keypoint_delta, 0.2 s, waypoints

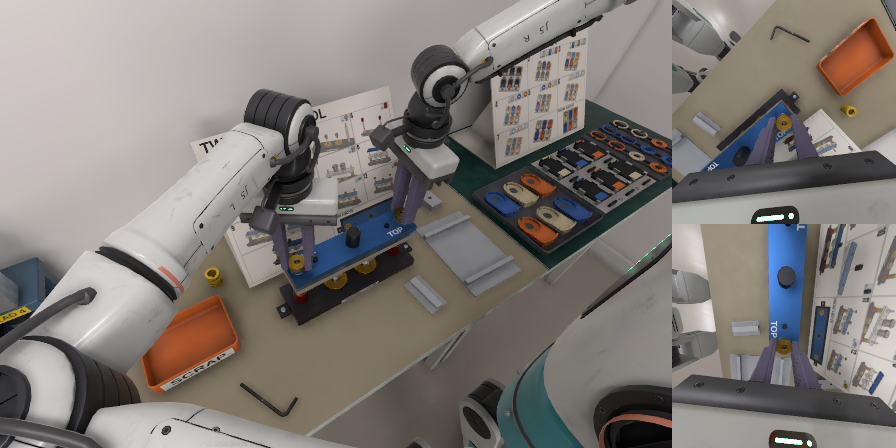R 137 457 430, 0 100 1, -41 -1 91, 27. L -55 458 314, 0 100 0, -100 0 2, 27. Base. Camera 605, 2 76 65, 100 -2 0

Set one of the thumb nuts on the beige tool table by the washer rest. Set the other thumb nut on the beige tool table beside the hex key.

R500500500495500527508500471 L500500500528500494473500507 B500500500
